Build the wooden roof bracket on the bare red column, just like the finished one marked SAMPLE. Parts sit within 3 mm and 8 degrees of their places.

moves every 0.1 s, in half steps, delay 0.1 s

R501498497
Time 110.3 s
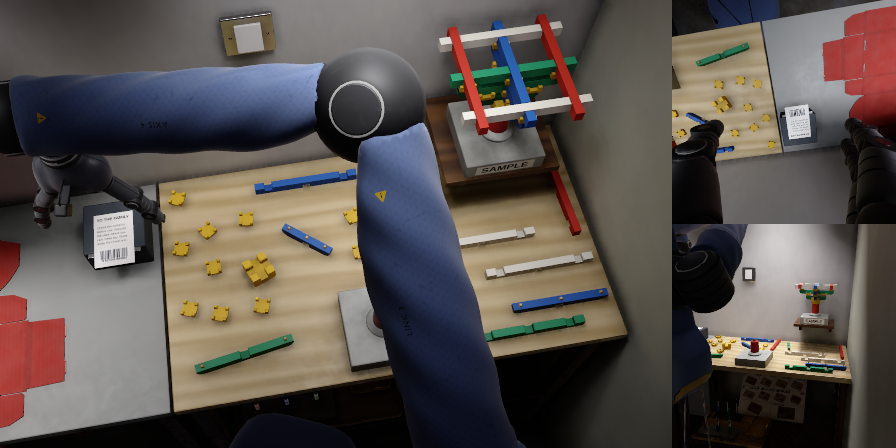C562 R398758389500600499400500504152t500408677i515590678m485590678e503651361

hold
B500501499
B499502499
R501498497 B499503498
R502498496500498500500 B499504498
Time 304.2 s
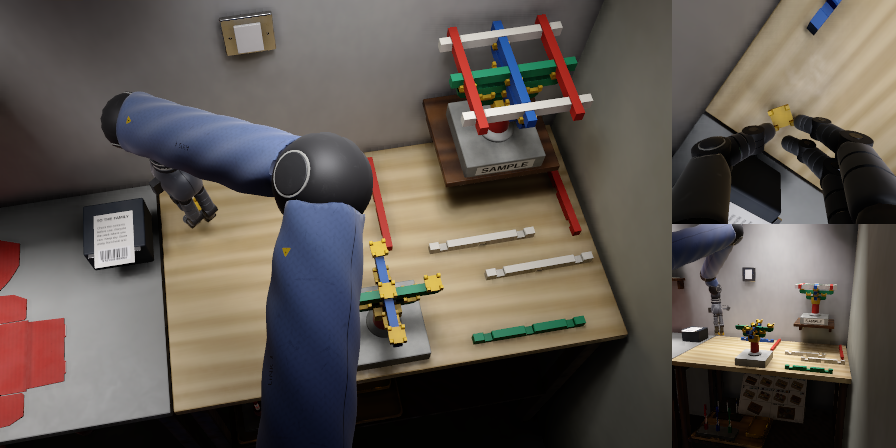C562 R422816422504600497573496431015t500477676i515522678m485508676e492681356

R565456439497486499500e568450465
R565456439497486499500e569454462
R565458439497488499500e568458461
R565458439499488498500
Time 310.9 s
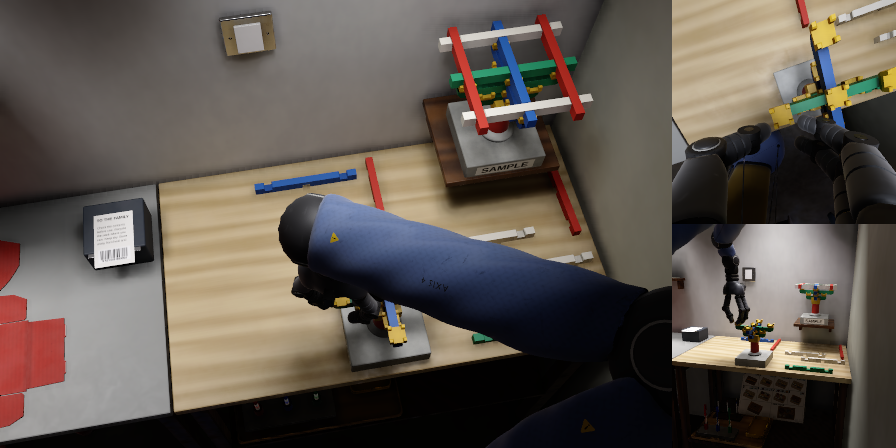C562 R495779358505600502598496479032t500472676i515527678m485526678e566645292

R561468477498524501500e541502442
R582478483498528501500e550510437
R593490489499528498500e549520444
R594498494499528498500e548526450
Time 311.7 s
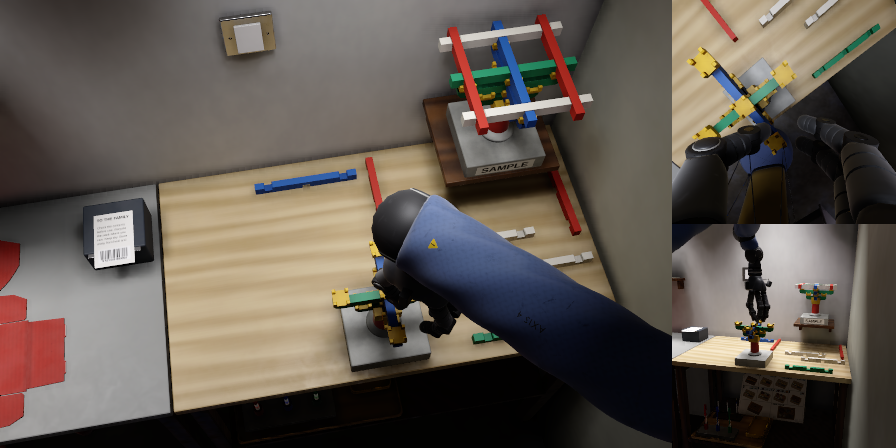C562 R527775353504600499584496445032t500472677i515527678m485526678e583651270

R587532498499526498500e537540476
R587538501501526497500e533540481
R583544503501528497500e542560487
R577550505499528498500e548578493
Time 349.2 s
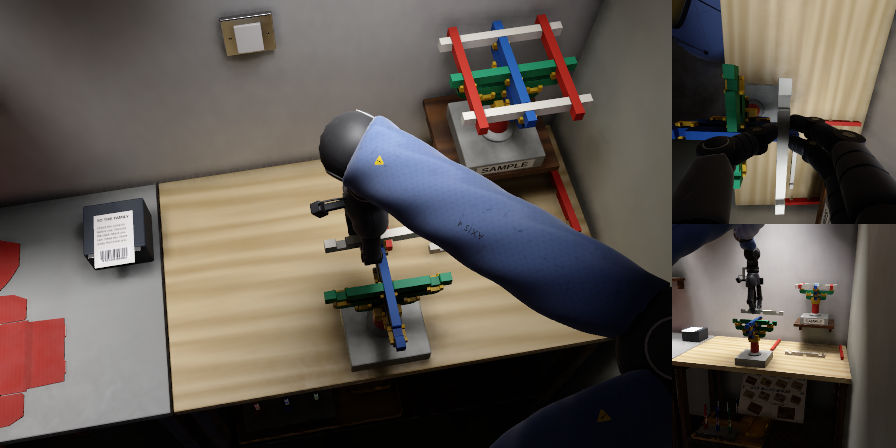C562 R504771384500600505483495598010t500482676i515514678m485515678e572658298

R485504495
R491500497
hold
hold
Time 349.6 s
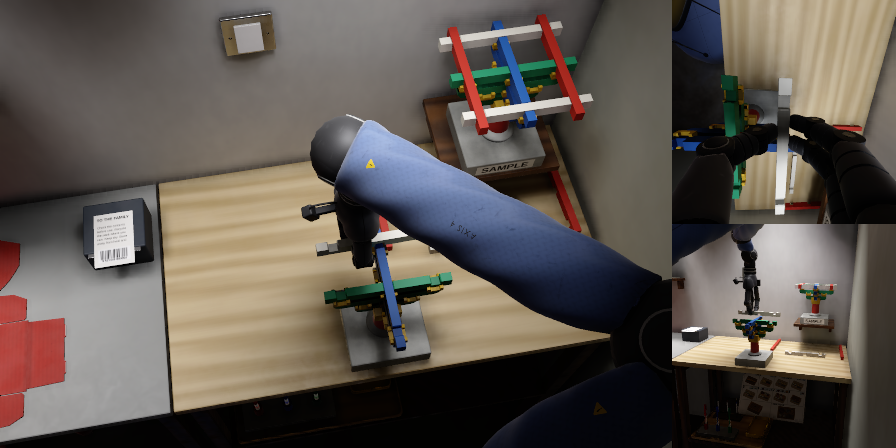C562 R501773384499600505483495598010t500482676i515514678m485515678e572659300

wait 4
R497500499
R498504501499502498500
R498506501499504496500
R496508501
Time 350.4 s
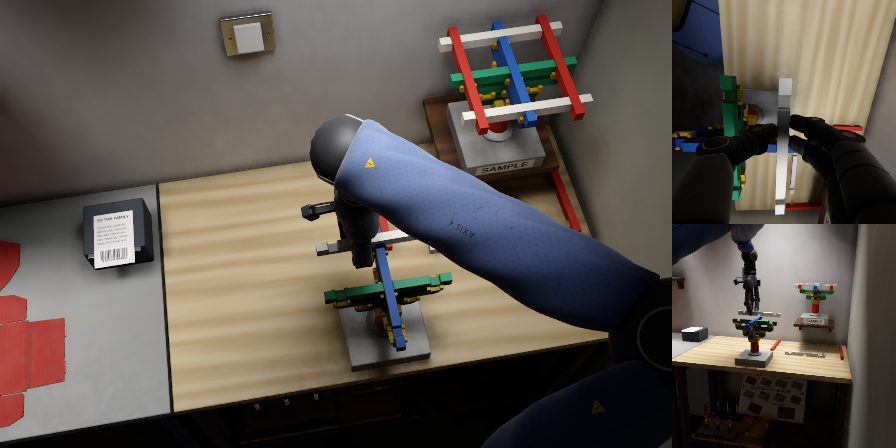C562 R501774384500600505484495599010t500482676i515514678m485515678e571659300

R496508498
R499508498
R499508498
R497508499
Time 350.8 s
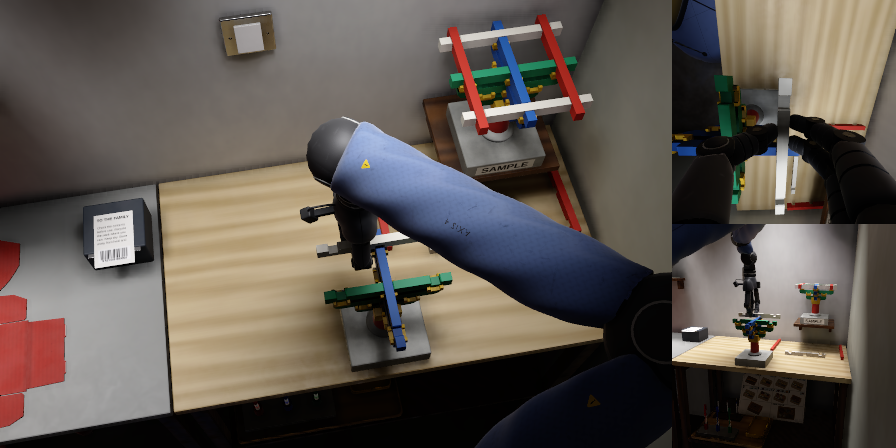C562 R501776384501600505484495599010t500482676i515514678m485515678e571660302

R497506499
R497506499
R496506498
R498506497
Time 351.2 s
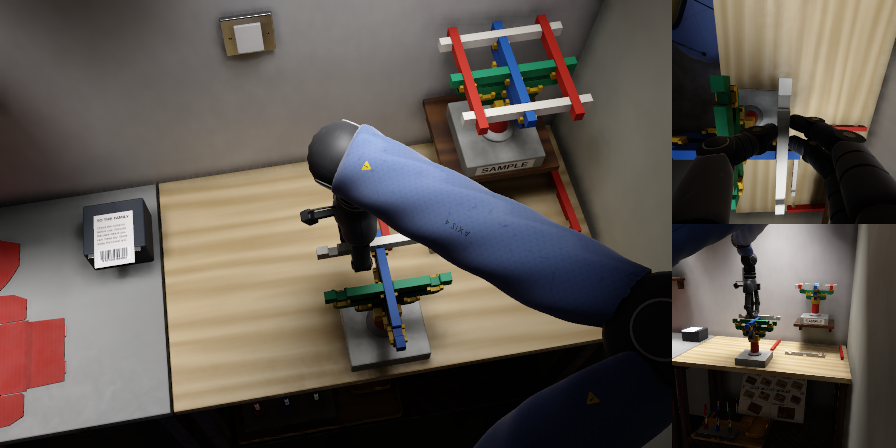C562 R501778385501600505484495599010t500482676i515514678m485515678e571661303

R499506498
R497504499
hold
hold
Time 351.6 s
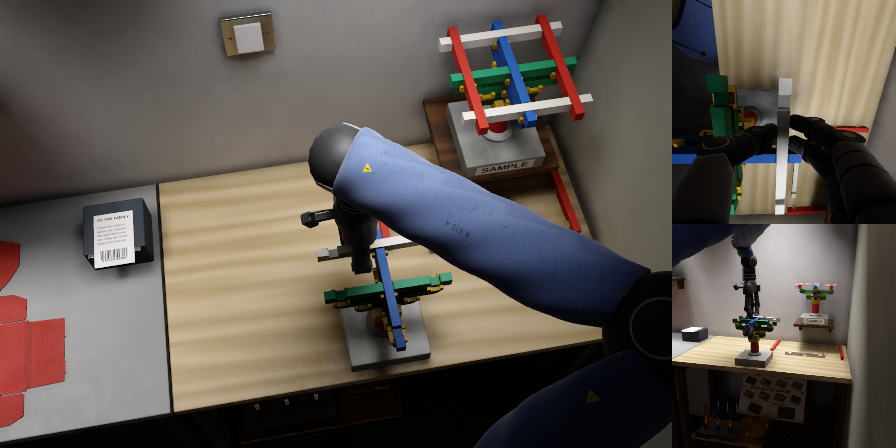C562 R501780384501600505484495599010t500482676i515514678m485515678e571662303

Rt500510496i500493497m500492497
Rt500505498i500497499m500497499
Rt500499500i500501500m500501500
Rt500498500i500502500m500502500
Rt500497500i500503500m500503500
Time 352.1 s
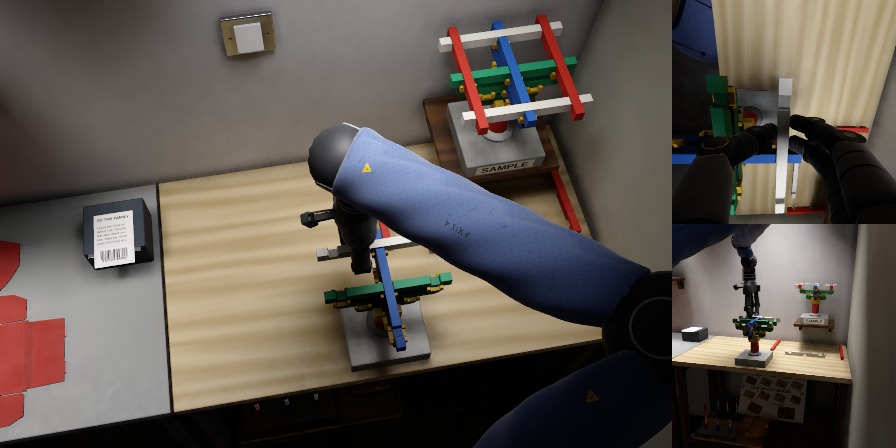C562 R501780384501600505484495599012t500481676i515515678m485516678e571662303

Rt500496500i500504500m500504500
Rt500495500i500506500m500506500
Rt500497500
Ri500504500
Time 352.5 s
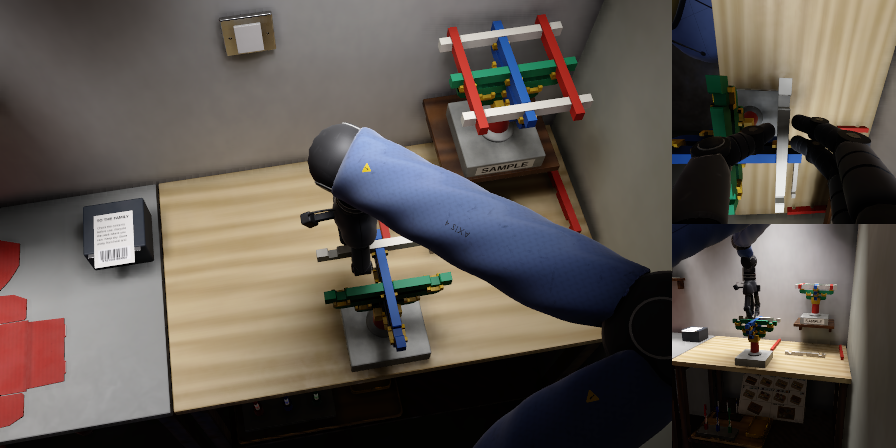C562 R501780384501600505484495599020t500477676i515519678m485520678e571662303

hold
hold
R499486498e499494496
R499472498e498486489
R496472498
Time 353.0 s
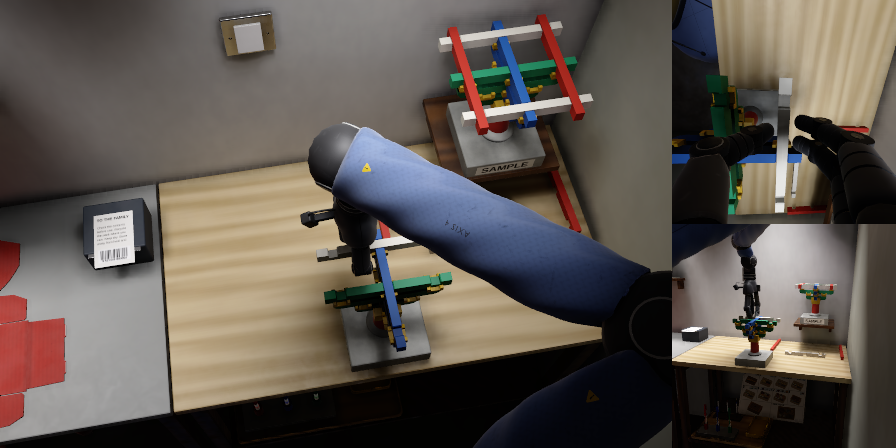C562 R501779384501600505484495599025t500476676i515523678m485523678e571661303

R496486498
hold
hold
R525480498t500498500i500502500m500502500
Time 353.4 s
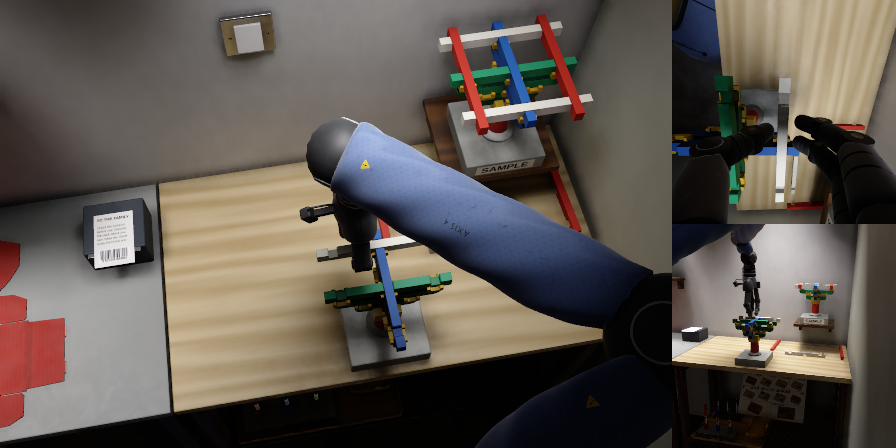C562 R501775384501600505484495599025t500476676i515523678m485523678e570659302

R553460497t500490500i500511500m500511500
R574452500498500501500t500481500i500519500m500519500e527492454
R583456506t500475500i500525500m500525500e523492459
R589466512t500473500i500527500m500527500e523500466
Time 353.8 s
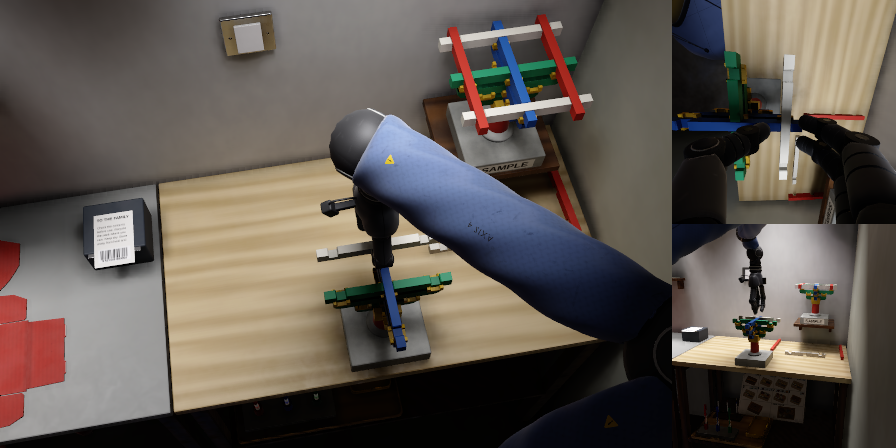C562 R511769384500600505484495599042t500467676i515531678m485531678e575658295

R591480512499500498500t500479500i500522500m500522500e525506472
R592498509e525514476
R593514507499500498500e526522481
R589528504499500498500e528528484
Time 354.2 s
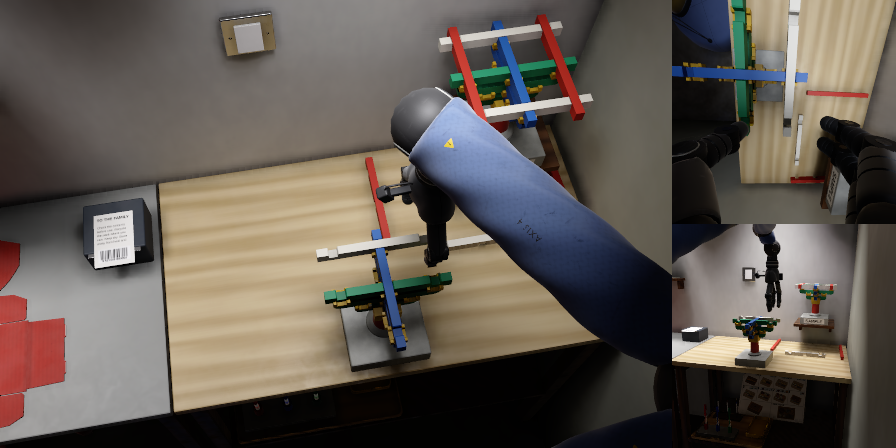C562 R531765387500600504484496599096t500440677i515559678m485559679e580658287

R587538501499500498500e529532486
R577550498e530536490
R573558498e527540494
R566566502499500498500e523540502
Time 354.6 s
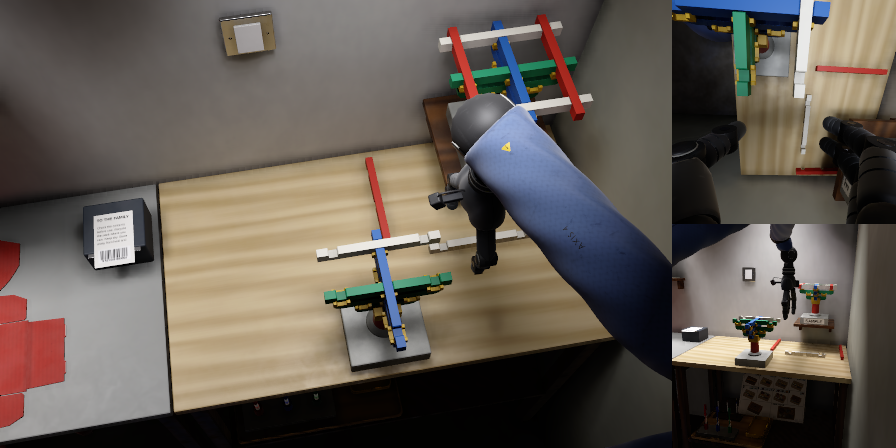C562 R550774387500600503484497599100t500438676i515560678m485560678e586665284

R558572508
R545580514
R536584519
R523586528499498498500e500546543
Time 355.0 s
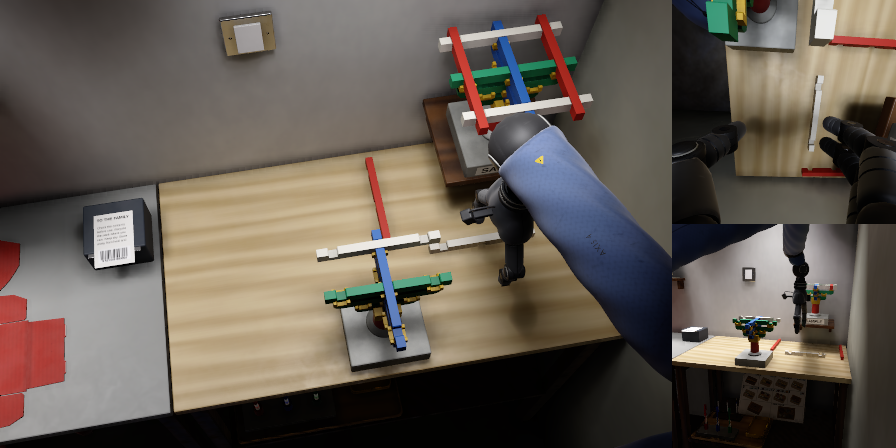C562 R564790389499600501484499599100t500438676i515561678m485560678e590674285

R511584536
R499572539e498562549
R496558534e503568541
R493544526e497548535
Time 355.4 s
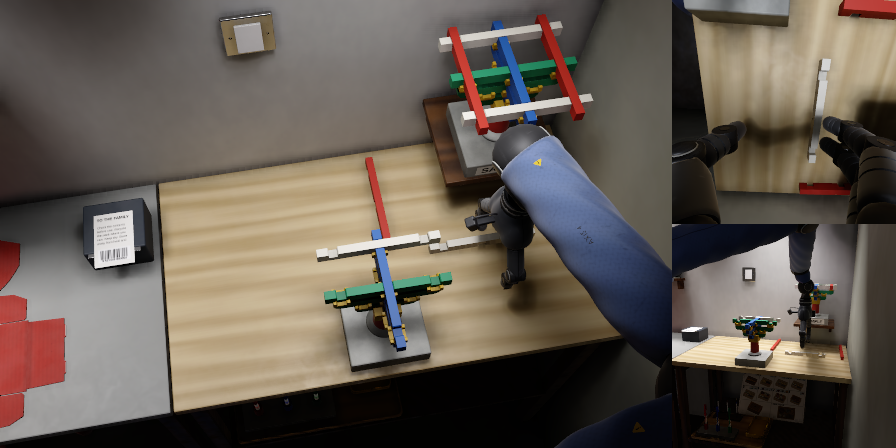C562 R567809396500600500483500599100t500438676i515561678m485560678e590684295

R493530522500500500500
R493516514
R494508506
R497502502
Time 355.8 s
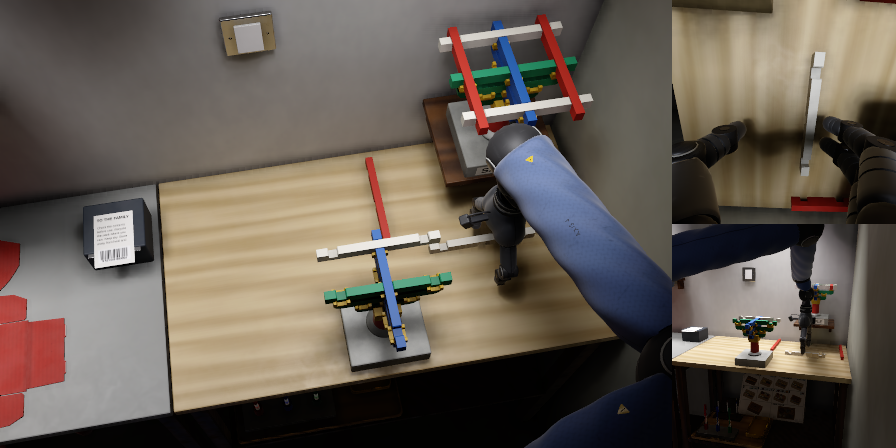C562 R567817401500600499483501599100t500438676i515561678m485560678e588690301

hold
hold
hold
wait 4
R499508498
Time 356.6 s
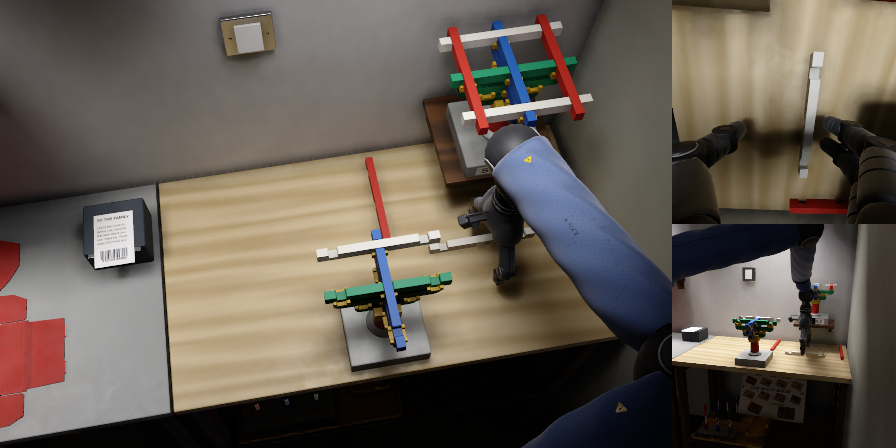C562 R566817402500600500483500599100t500438676i515561678m485560678e588691302

R499520498e505530508
R499526498e508540509
R499524498e509540506
R499516498e505526504
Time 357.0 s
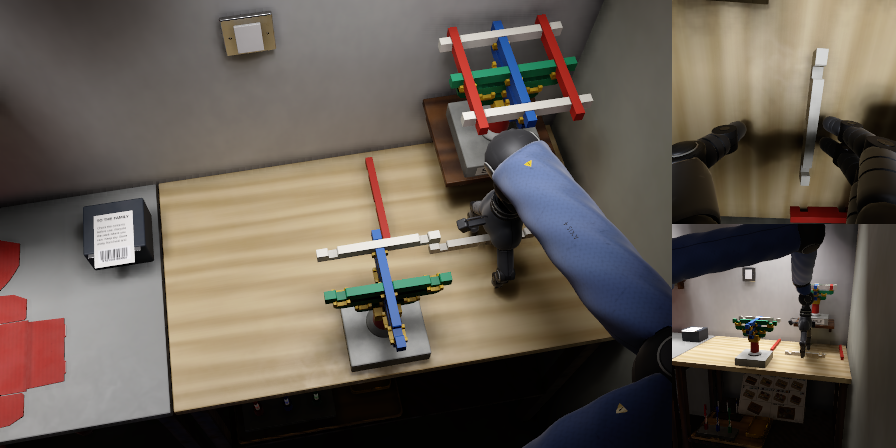C562 R567822402500600500483500599100t500438676i515561678m485560678e589695302

R498508497e502516503
R499500491
R501498483
R504496476
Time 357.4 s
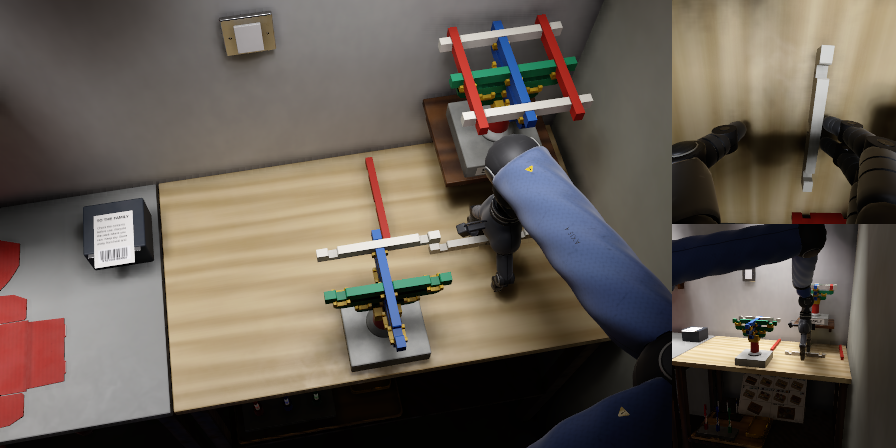C562 R567824401500600500483500599100t500438676i515561678m485561678e591698302

R503496472
R503496467
R503498467
R503498467
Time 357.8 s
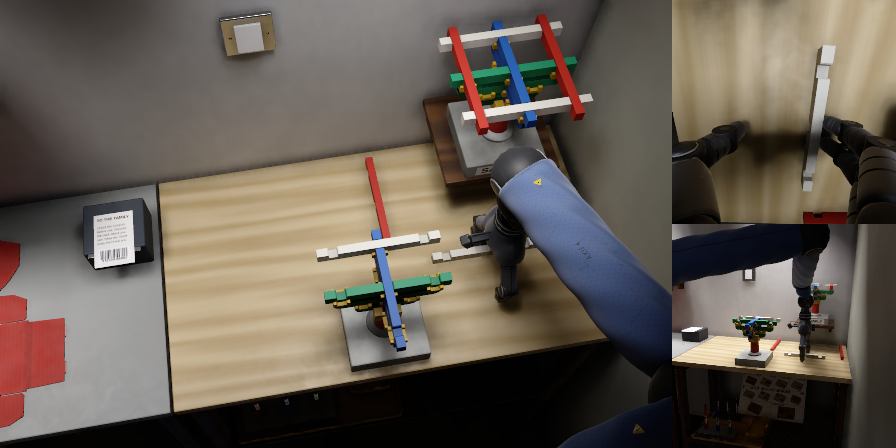C562 R568824394500600500483500599100t500438676i515561678m485561678e594698296

R504498469
R504496469
R504496469
R503496467e510496479
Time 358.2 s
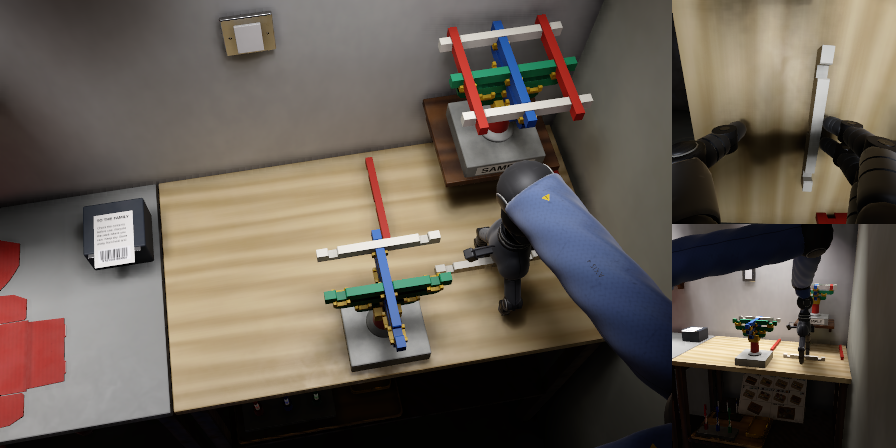C562 R569824388500600500483500599100t500438676i515561678m485561678e597699291

R502496470e508498483
R499488484
R499480498
R498458504
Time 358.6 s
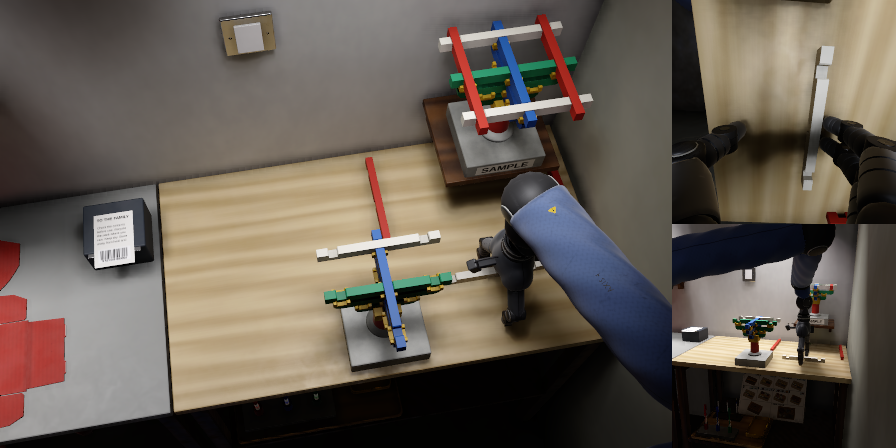C562 R570823383500600500483500599100t500438676i515561678m485561678e599698286

R497446499
R498458497
hold
hold
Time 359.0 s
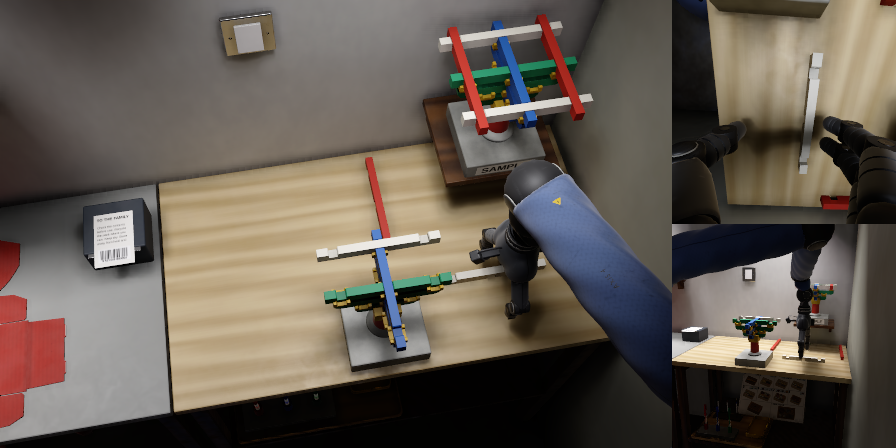C562 R570815384500600500483500599100t500438676i515561678m485561678e599694284

hold
R479496509503500501500t500506500i500496500m500497500
R464496518506500501500t500514500i500488500m500489500e494500513
R462502522507500500500t500513500m500489500
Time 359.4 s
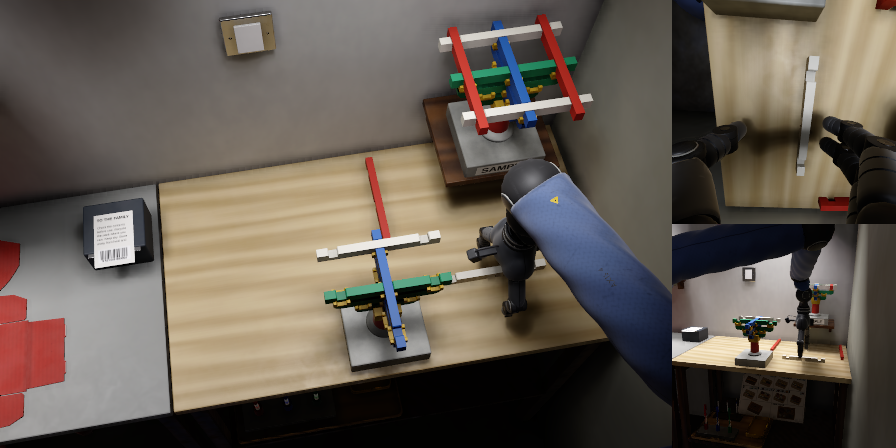C562 R567815385499600501483499599096t500441676i515559678m485560678e599695285

R468510521508500502500t500508500i500488500m500489500
R473514520508500502500t500508500i500488500m500488500
R476508522510500501500t500511500i500488500m500488500
R480502518510500501500t500511500i500488500m500488500
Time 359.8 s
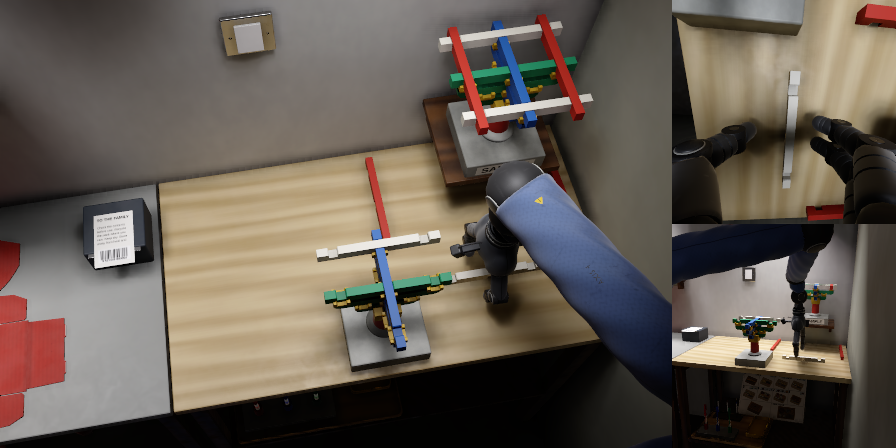C562 R561818390499600507483493598069t500454677i515544678m485545678e598696288

R487500509508500502500t500512500i500488500m500488500
Rt500512500i500488500m500487500
Rt500512500i500488500m500487500
Rt500503499i500497499m500497499
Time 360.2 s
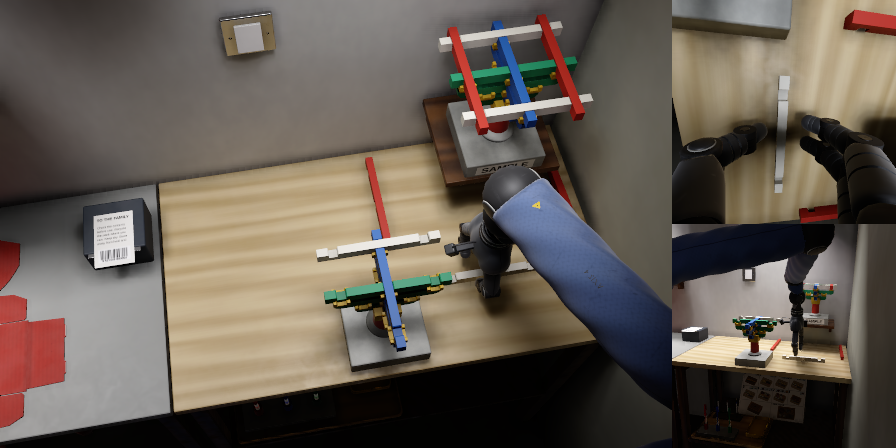C562 R559818392498599511483489598040t500468677i515530678m485531679e599697287

Rt500502500i500497500m500497500
Rt500503499i500497499m500497499
Rt500502500i500497500m500497500
Rt500503499m500497499
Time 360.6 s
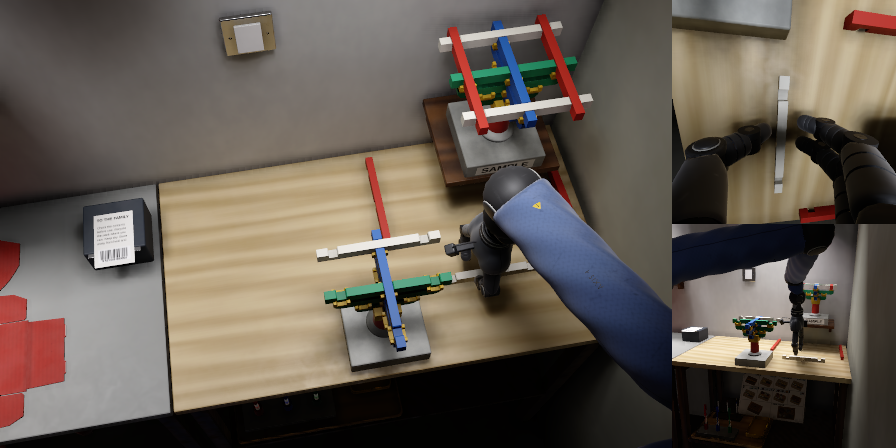C562 R559818392498599511483489598030t500473676i515525678m485526678e599697287

Rt500506499i500495499m500494499
Rt500501500i500499500m500499500
Rt500504499i500496499m500496499
Rt500497501i500502501m500502501
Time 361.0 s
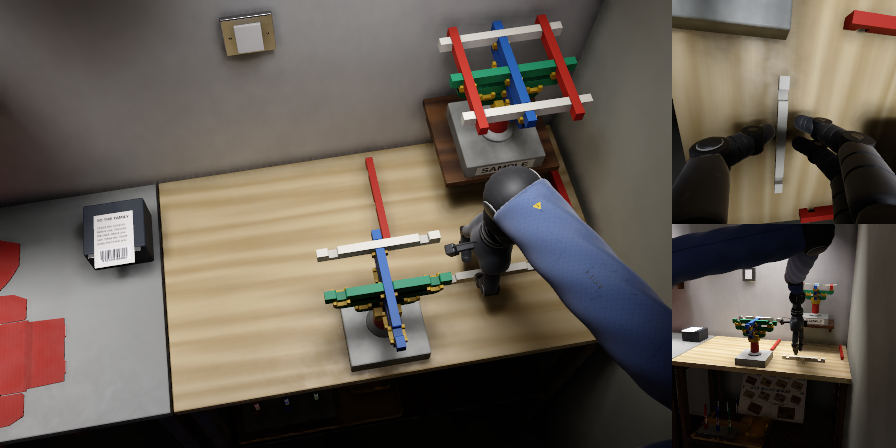C562 R559818392498599511483489598023t500476676i515522678m485522677e599697287

Rt500498501
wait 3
R492508498
R489522498
R492532498e502518506
R497532499503500501500e502518506
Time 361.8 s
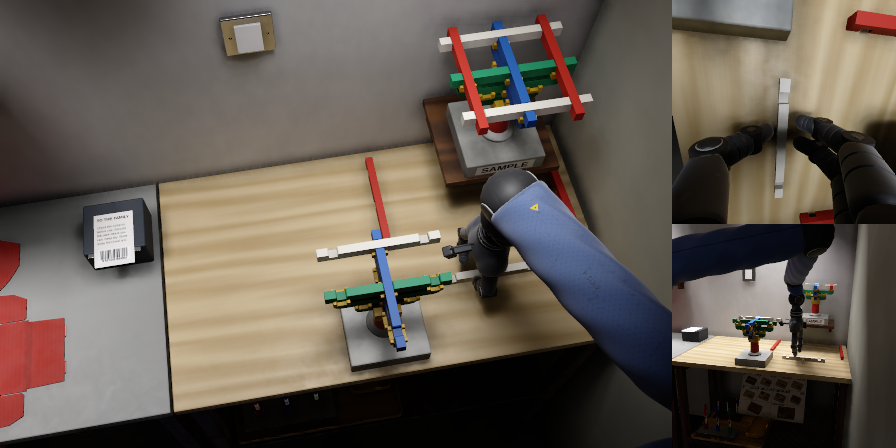C562 R558821392498599511483489598026t500475676i515524678m485523678e599699288

R499524498
R499512498
hold
hold
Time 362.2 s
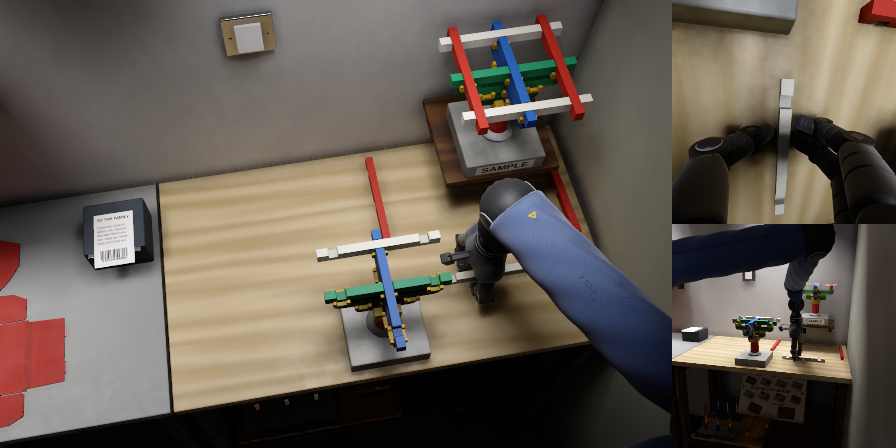C562 R558827392497599512483488598026t500475676i515524678m485523678e599701288

hold
Rt500504500i500495500m500495500
hold
Rt500504500i500494500m500495500
Rt500504500i500494500m500495500
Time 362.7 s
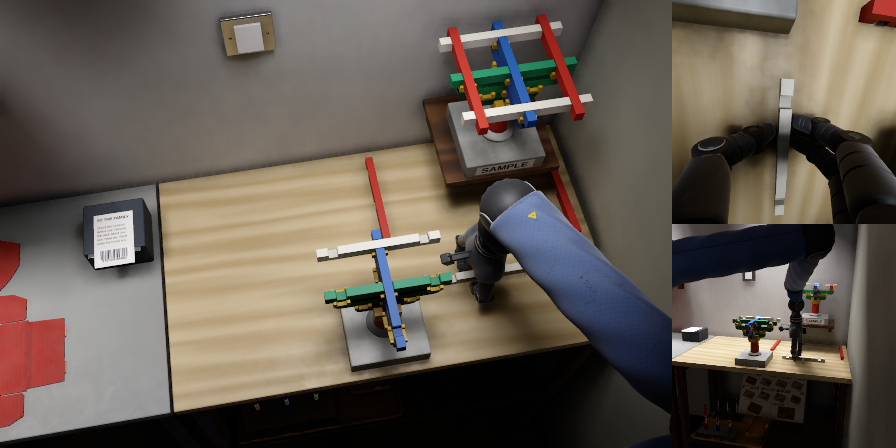C562 R558827392497599512483488598020t500478676i515520678m485520678e599701288

Rt500504500i500494500m500495500
Rt500504500i500494500m500495500
Rt500500501i500494500m500494500
Rt500503499i500497499m500497499
